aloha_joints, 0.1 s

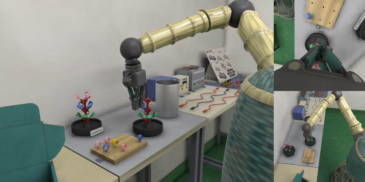R joints 138 39 51 116 118 79 -29, 632 -175 964, -1 -13 -99, 100 -3 -1, 0. Torso joints 473. Camera 41 515 1261, 63 -73 -26, -76 -65 -2
[2.412, 0.682, 0.890, 2.021, 2.062, 1.378, -0.501, 0.00, 0.473]

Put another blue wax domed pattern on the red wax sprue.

[2.410, 0.685, 0.886, 2.023, 2.057, 1.376, -0.502, 0.00, 0.472]
